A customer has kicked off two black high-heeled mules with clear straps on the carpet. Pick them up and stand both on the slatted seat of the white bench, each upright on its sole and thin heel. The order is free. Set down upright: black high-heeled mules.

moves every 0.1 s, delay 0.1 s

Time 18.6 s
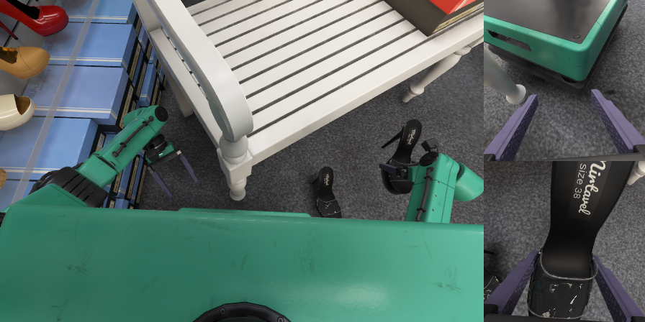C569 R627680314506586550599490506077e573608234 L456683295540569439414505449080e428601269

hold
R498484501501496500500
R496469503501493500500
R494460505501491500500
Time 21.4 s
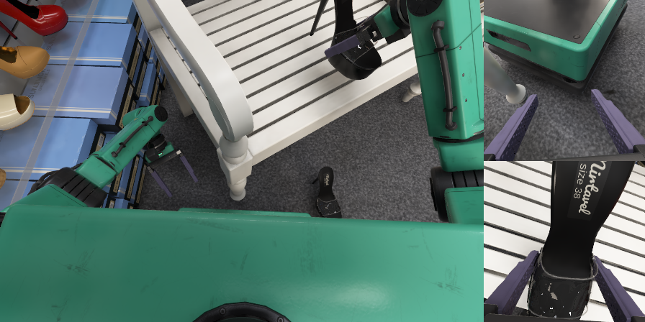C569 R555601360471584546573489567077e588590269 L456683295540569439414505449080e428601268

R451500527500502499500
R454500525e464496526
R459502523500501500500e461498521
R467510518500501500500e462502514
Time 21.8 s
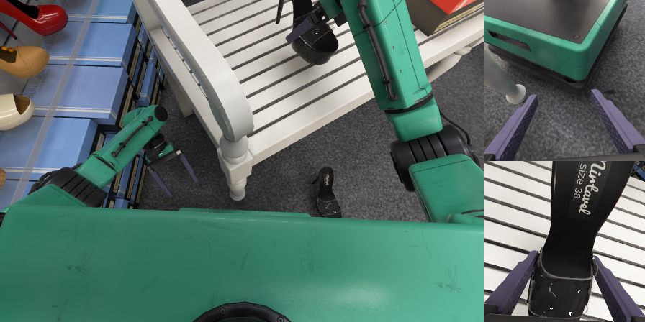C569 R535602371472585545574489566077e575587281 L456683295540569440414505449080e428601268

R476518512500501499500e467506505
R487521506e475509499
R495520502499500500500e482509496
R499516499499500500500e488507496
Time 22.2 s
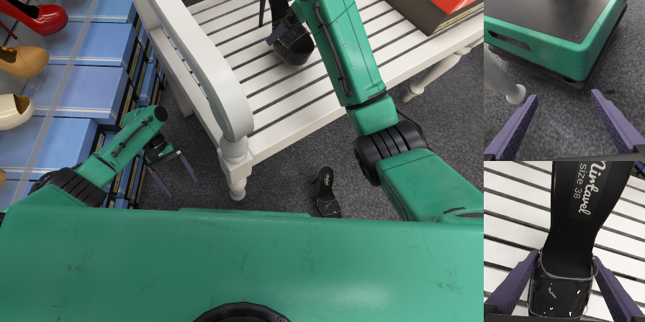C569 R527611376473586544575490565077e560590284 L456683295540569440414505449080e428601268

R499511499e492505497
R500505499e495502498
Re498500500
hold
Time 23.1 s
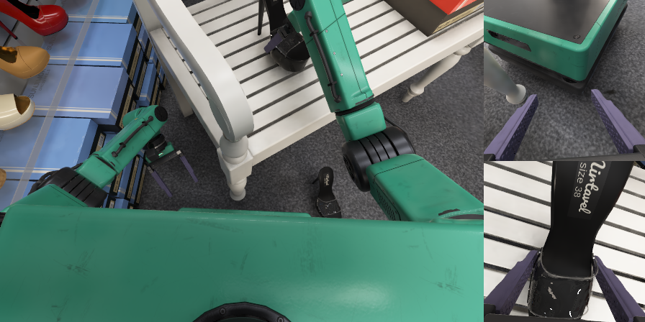C569 R526614376474586544575490565080e558592283 L456683295540569439414505449080e428601268

R500469497
R504462492
R512462483
R522468472
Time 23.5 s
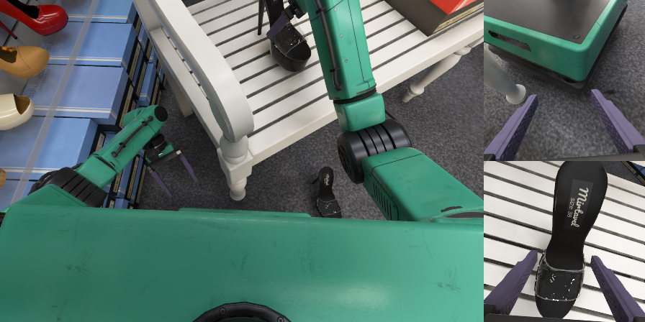C569 R527601374474586544575489565080e555589286 L456683295540569439414505449080e428601268

R531478465499498500500
R536488463499497500500
R539496462498495500500e522513484
R542502463498495500500e535510479
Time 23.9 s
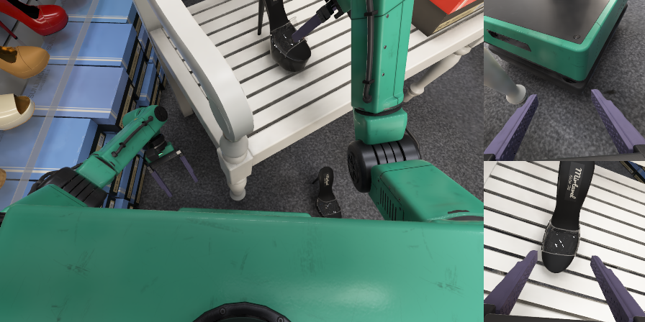C569 R541593359472585544573489567080e559593282 L456683295540569439414505449080e428601268

R542504463498494500500e545507474
R542505463498494500500e546503470
R542506463498494501500e545500465
R542506464498494501500e544496461
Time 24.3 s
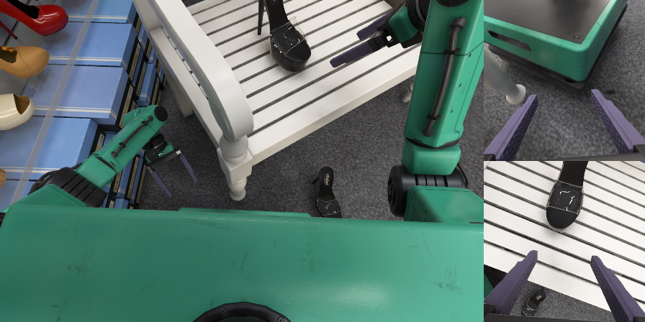C569 R558595344469586540568490573080e576597271 L456683295540569439414505449080e428601268

R541508463498494501500e541493456
R539513463e534491451
R534521464498498500500e525492447
R528529466498500500500e511499449
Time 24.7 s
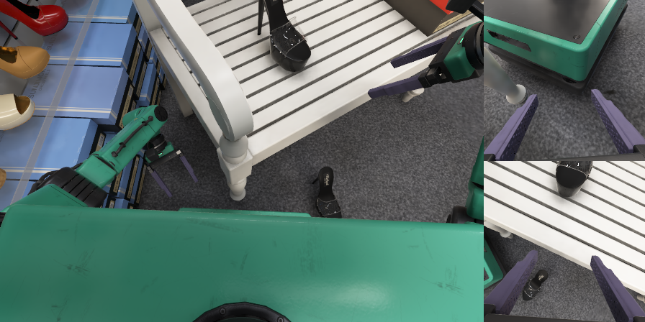C569 R575600329465586537563492577080e593595252 L456683295540569439414505449080e428601269

R521537470498503501500e494509455
R513545475498506501500
R505550479498509500500
R500552482498510500500
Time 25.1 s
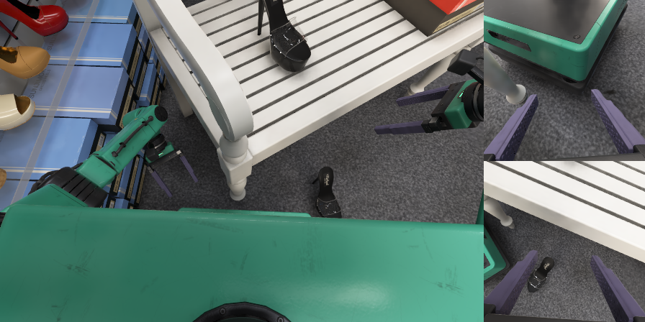C569 R583617317466586538568494573080e591598232 L456683295540569440414505449080e428601269

R497551485498510500500
R496552486499511500500
R496552486499511500500
R497552486499511500500
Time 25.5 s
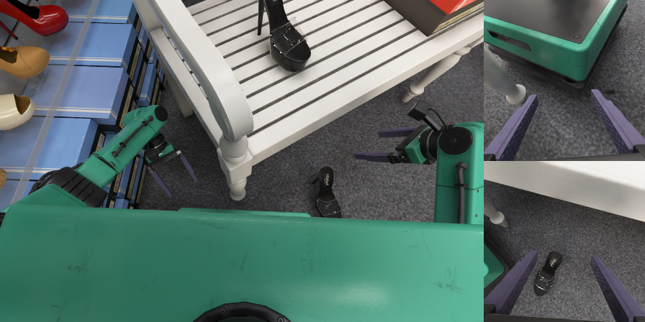C569 R582639311472587541578497562080e580602218 L456683295540569440414505449080e428601269

R497552487499511500500e477502483
R498552488499511500500e478502487
R498552488499511500500e478503492
R499552488500511501500e478504495
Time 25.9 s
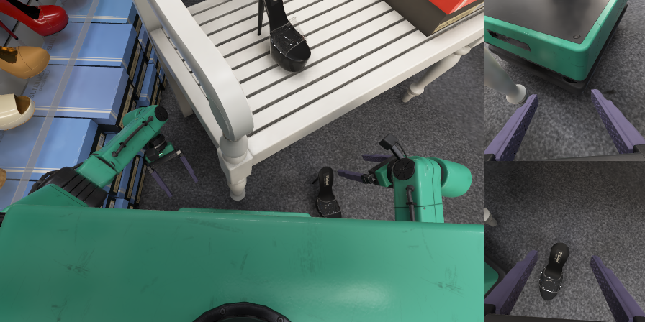C569 R581662306478587543587498549080e569604211 L456683295540569440414505449080e428601269

R499551488500511501500e479505499
R500548489499511500500e482505503
R500543490499510500500
R500537492500508500500
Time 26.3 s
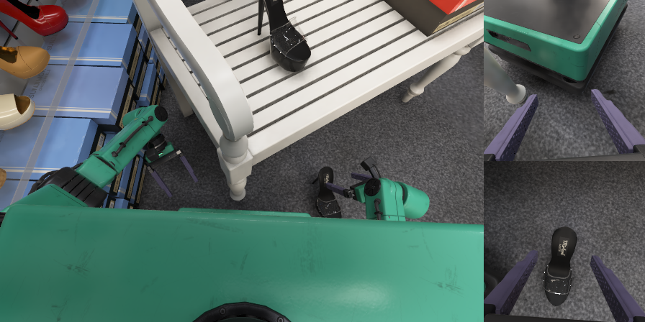C569 R581684301484588545594500535080e561606211 L456683295540569440414505449080e428601269

R500526494500506500500
R500511497
hold
hold
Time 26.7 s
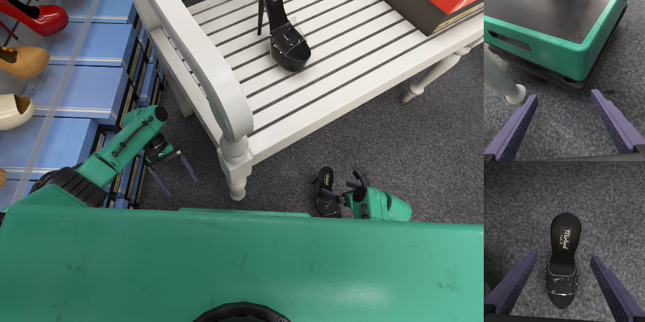C569 R580693299486588546596500528080e557607213 L456683295540569440414505449080e428601269

hold
hold
hold
R501500500
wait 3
R499513504
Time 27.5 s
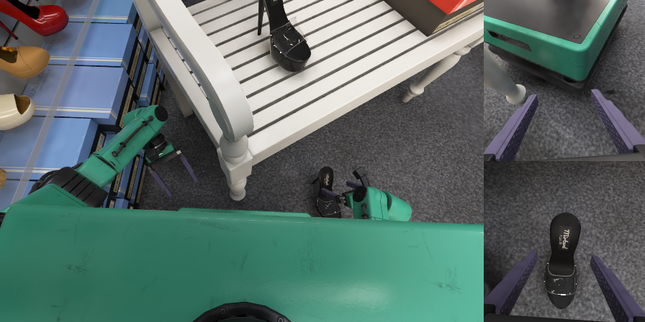C569 R581693299487588546596500528080e557607213 L456683295540569440414505449080e428601269

R498528508
R497535509
R497536508501500500500
R497537507
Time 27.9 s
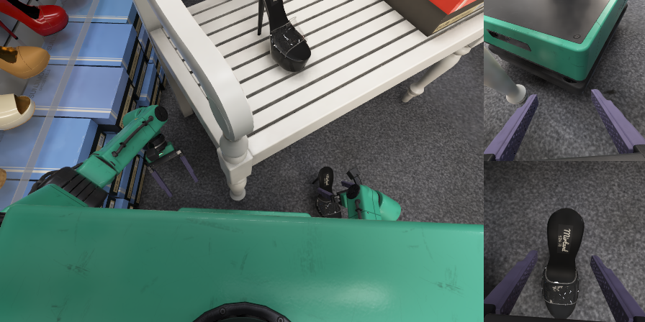C569 R580703302486588546596500528080e558610220 L456683295540569440414505449080e428601269

R498537504
R500534500
R501530495
R504522489
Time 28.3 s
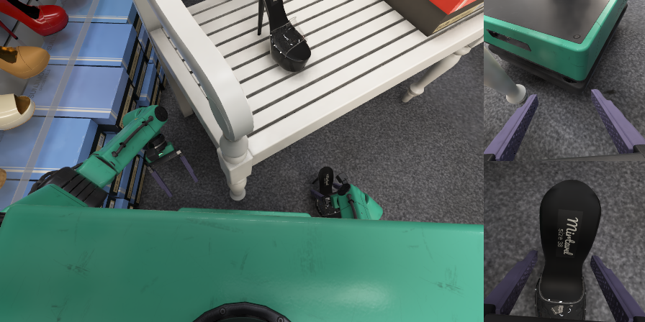C569 R579719304486587547596500528080e561612234 L456683295540569440414505449080e428601269

R506514484
R505509483
R504506486
R502503492
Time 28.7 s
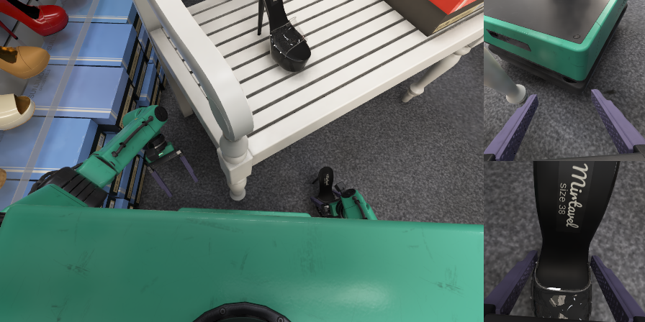C569 R581727297486587547596500528080e565611240 L456683295540569440414505449080e428601269

R501501497
hold
hold
R500499500500500500460
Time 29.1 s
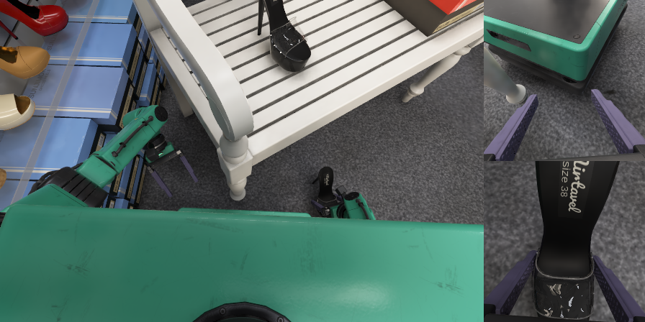C569 R581728296486587547596500528080e565611240 L456683295540569440414505449080e428601269

R500499500500500500460
R500499500500500500460
R500499500500500500490
R500497500500500500490
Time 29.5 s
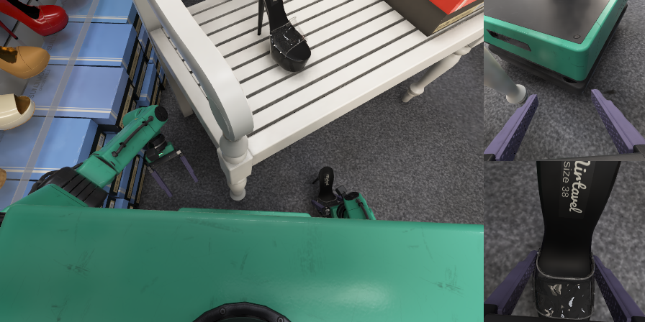C569 R581728296486587547596500528077e565611240 L456683295540569439414505449080e428601269

R500488500500500500490
R501475501e497499464
R504464501
R508457503
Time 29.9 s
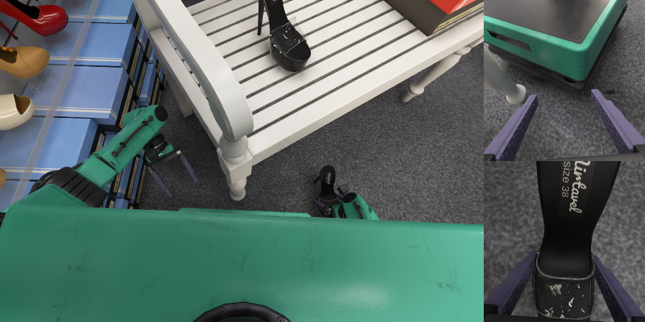C569 R582723296486588546596500528077e564611232 L456683295540569439414505449080e428601269

R515456505
R521458507
R524464508
R522472508
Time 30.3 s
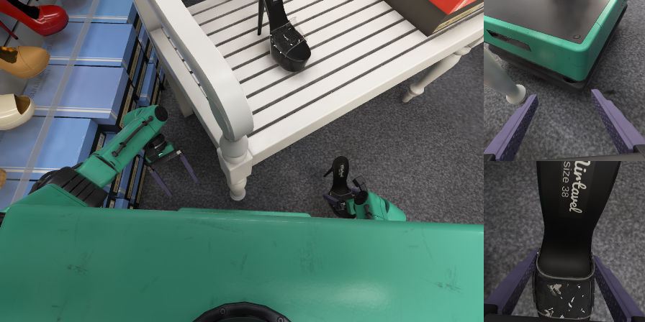C569 R588705298487588546596500528077e565608219 L456683295540569439414505449080e428601269

R513483505
R506493502
hold
hold
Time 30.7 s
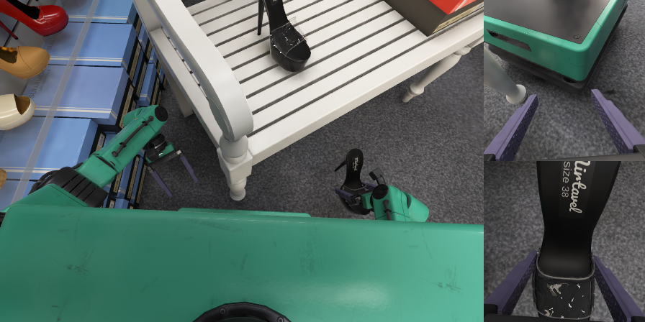C569 R594698300486587546596500528077e568607218 L456683295540569439414505449080e428601269

R501486503500499500500
R503472505501497500500e508495491
R505463507501496500500e512493490
R505460508501495500500e513493493
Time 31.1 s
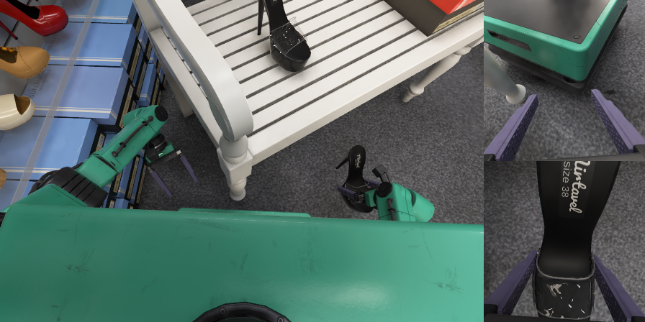C569 R594692301486587546595500530077e569606216 L456683295540569439414505449080e428601269

R505456510501495500500e514492495
R505453510501495500500
R506449511501494501500
R507447511501493501500
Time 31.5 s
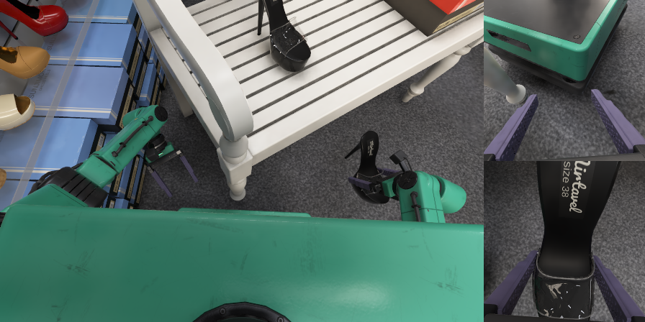C569 R597674305482587546593500536077e575603213 L456683295540569439414505449080e428601269

R507446512501494501500
R507445512501494500500
R507445512501493500500e523490510
R507445512501493501500e524489513
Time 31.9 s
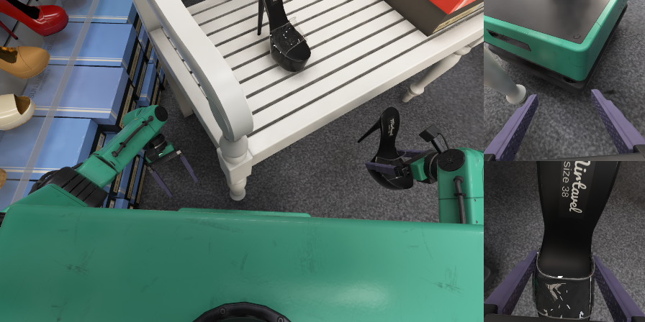C569 R599652310478586545590500545077e582599215 L456683295540569439414505449080e428601269

R507445512501494501500e522489516
R506445512501494500500e522489518
R505446514501494500500e523487522
R503447517501494501500e523484525
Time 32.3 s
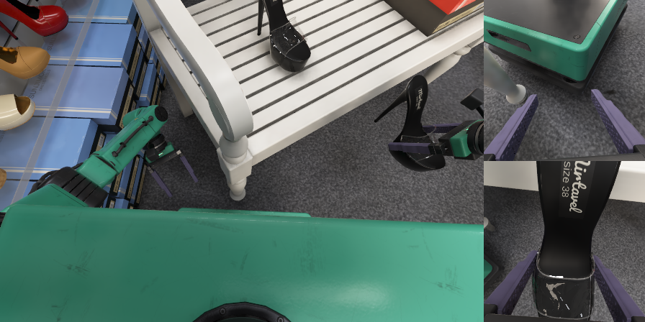C569 R602629315473586544585500553077e592595221 L456683295540569439414505449080e428601269

R498449522501494501500
R492453528501494500500
R484462535501495500500
R478471540501496500500
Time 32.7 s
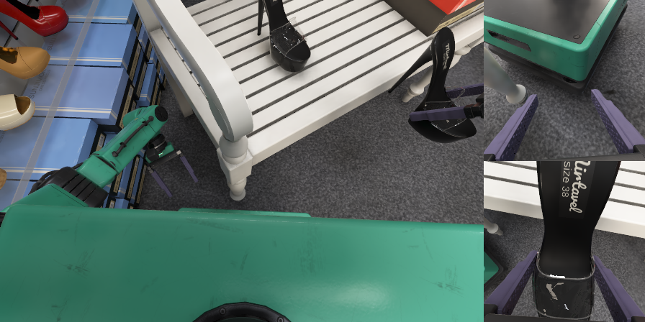C569 R601609324468586541580500560077e602586233 L456683295540569439414505449080e428601269

R474481543
R472489543
R470495543502500500500
R468498544501499500500
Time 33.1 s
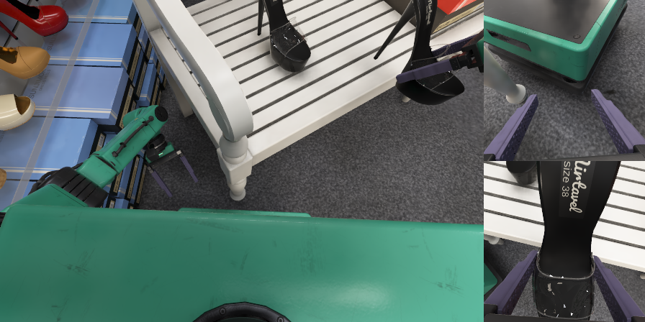C569 R591601342467586539577501563077e608575248 L456683295540569439414505449080e428601269

R466499545
R466499544
R466499544502500499500
R465499544
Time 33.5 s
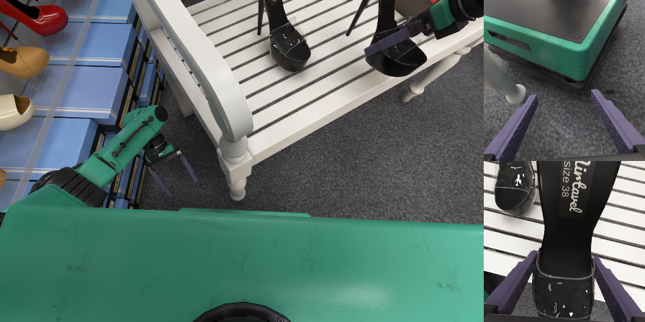C569 R578601360467586538577501564077e599576268 L456683295540569439414505449080e428601268

R465500544501499499500
R467500543 L500499499
R469501540
R472503535501500499500
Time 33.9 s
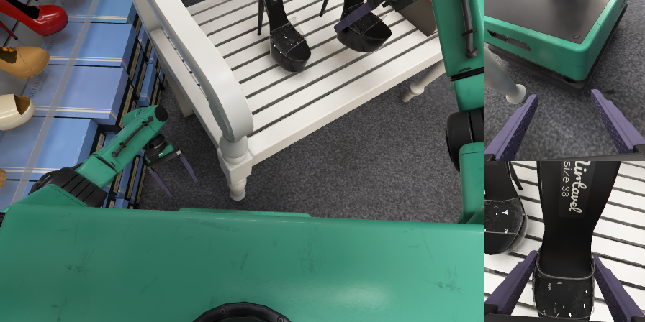C569 R564602379467587537576501565077e584572285 L456683295540569439414505449080e428601268

R478511526
R485518518501500498500
R491521510
R495518504
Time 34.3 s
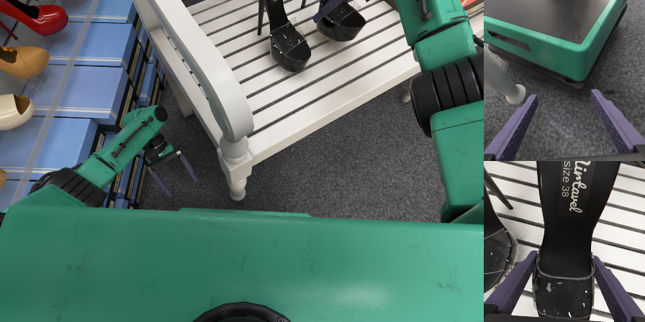C569 R555608391468587537576501565077e570565295 L456683294540569440414505449080e428601268

R498515500
R499510499500499499500
R499504498
hold
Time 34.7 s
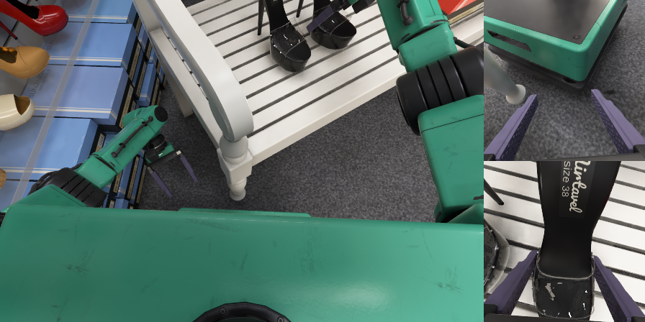C569 R554615392468587537576500565078e567566296 L456683294540569439414505449080e428601268

hold
R499501498500500500510
hold
R500499499
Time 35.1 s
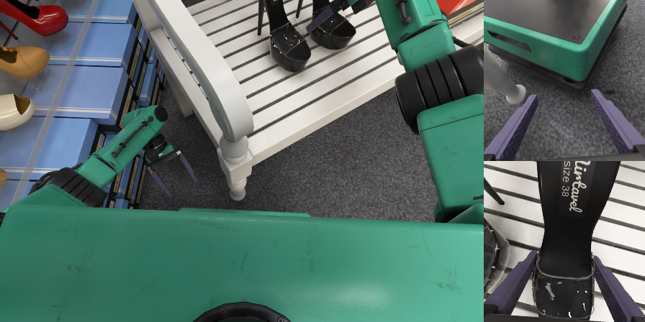C569 R554615393468587537576500565077e567566296 L456683295540569440414505449080e428601268

R499489500500500500500
R499475500
R502466496
R507462491
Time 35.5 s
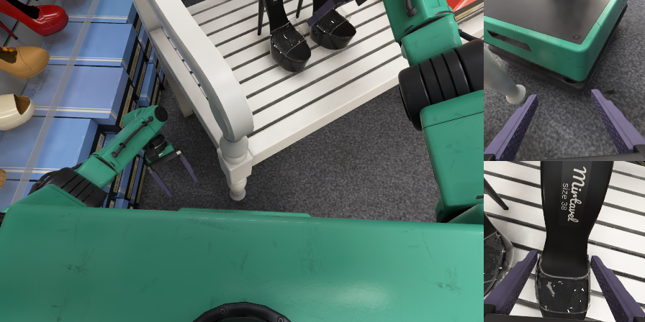C569 R554608393468587537576500565080e567564296 L456683295540569439414505449080e428601268

R515464480
R523469471501500501500e537512483
R529475465502500503500e542515475
R530480463503500504500
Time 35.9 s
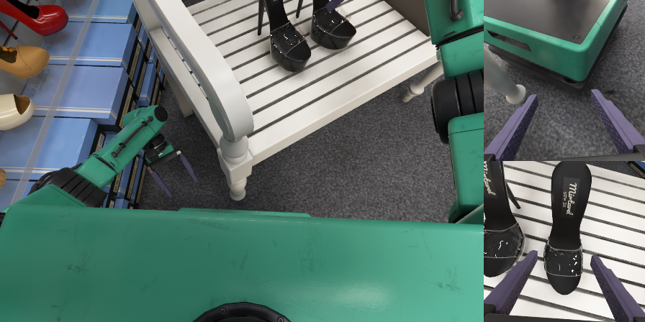C569 R562594384468587539576499565080e578566292 L456683295540569439414505449080e428601268

R529484465505499505500
R526487469505499506500
R522490473504499505500
R517492478503499504500
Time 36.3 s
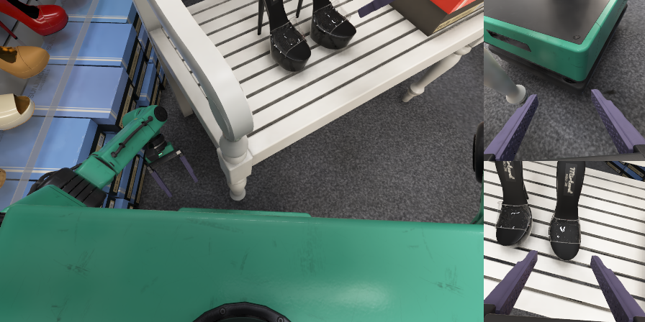C569 R573587370463581545576499565080e593573278 L456683295540569439414505449080e428601268

R510495487502500503500
hold
hold
hold
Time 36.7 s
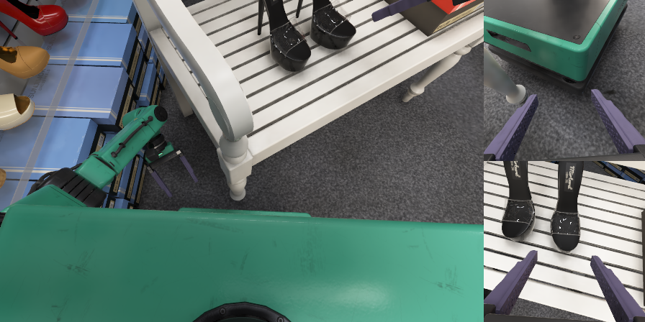C569 R577586366460578547576499565080e598574272 L456683295540569439414505449080e428601268

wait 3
R499499498
hold
hold
R500499500
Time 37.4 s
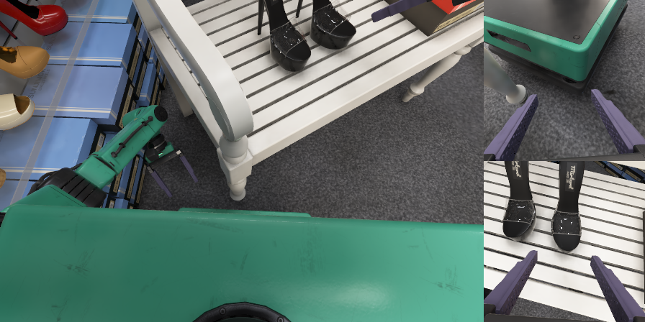C569 R577586365460579547576500565080e598574271 L456683295540569440414505449080e428601268

hold
hold
hold
hold
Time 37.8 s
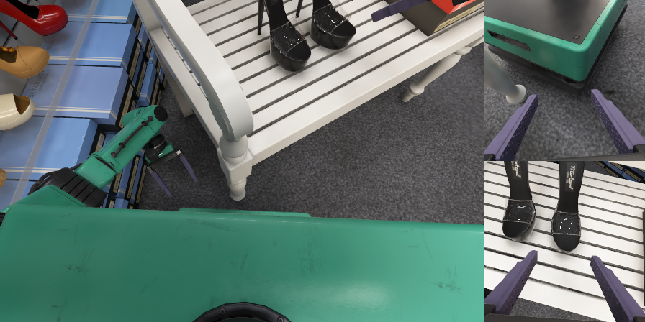C569 R577586365460579547576500565080e598574272 L456683295540569440414505449080e428601268

hold
hold
hold
hold
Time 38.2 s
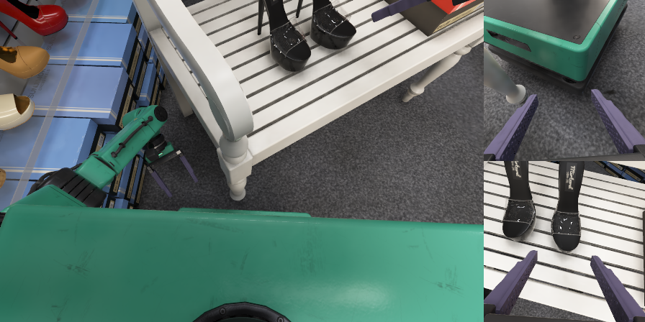C569 R577586365460579547576500565080e598574272 L456683295540569440414505449080e428601268

hold
hold
hold
hold
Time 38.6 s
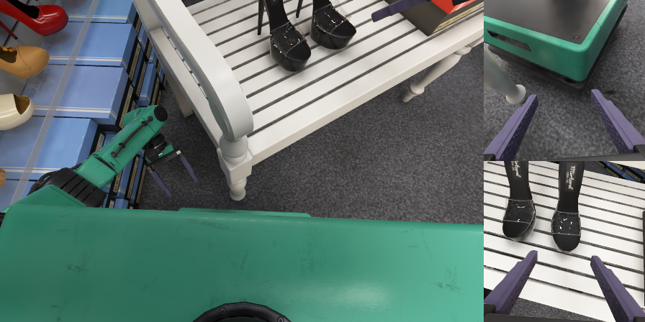C569 R577586365460579547576500565080e598574272 L456683295540569440414505449080e428601268

done
